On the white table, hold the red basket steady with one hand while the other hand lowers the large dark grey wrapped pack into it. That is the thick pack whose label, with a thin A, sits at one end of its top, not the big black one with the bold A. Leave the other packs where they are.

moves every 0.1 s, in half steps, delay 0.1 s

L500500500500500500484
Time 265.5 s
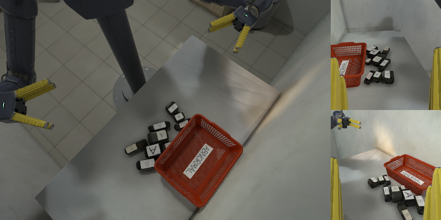C571 R403638301599507511510506401110e323692355 L550658375428507431430492571110e548691480

R504504500503502504500 L501502494503498499500
R510508498505506509497 L501506485507494499460
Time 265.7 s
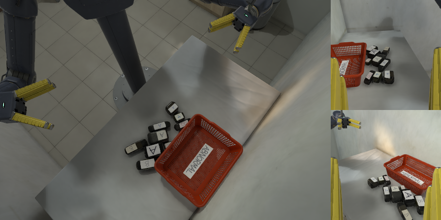C571 R403638301599508510510507401110e323691355 L550658375429508430430492571110e549691480

R519514498507510514500 L499510473513488500460
R528520498510514520500 L498516462518484500460
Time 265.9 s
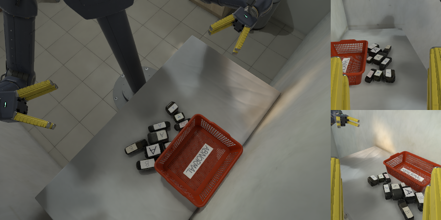C571 R405639301599511508507509401107e323691355 L550659373430510429428490569099e549691480

R535526497515518525500 L498522453522480500460
R537530496516520527497 L498526448524478500471
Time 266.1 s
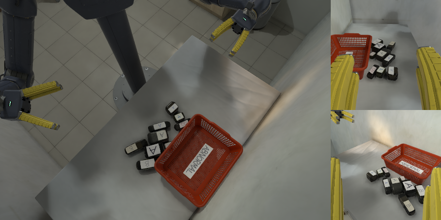C571 R409642301598521502499515401107e321690354 L550661367436517425423484562066e549691478

R537532497516520527500 L499526446526476501500
R537530497515520529500 L499526446526476501500e507504472
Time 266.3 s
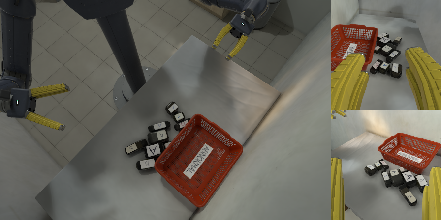C571 R412645300596528498492519402104e321689353 L550663363441522422419480556052e550691477

R537530496515520529500 L501526447523474502500
R537532496514522527500 L501526447522474504500
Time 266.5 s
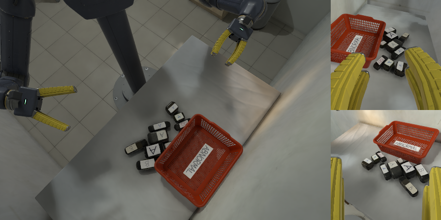C571 R417649300591541492480524405104e320685348 L550667355449530419414473544052e551692472

R538534498514522527500e517484464 L502528450522474504500
R541536497514522527500 L502530450522474504500
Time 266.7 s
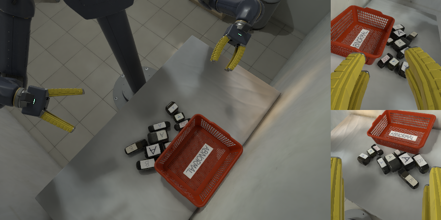C571 R420651300587548488473526407104e321684346 L550669351454535418412469536052e551692471

R544536496514522527500 L502530450522474506500
R544538496512524526500 L502530450522474506500
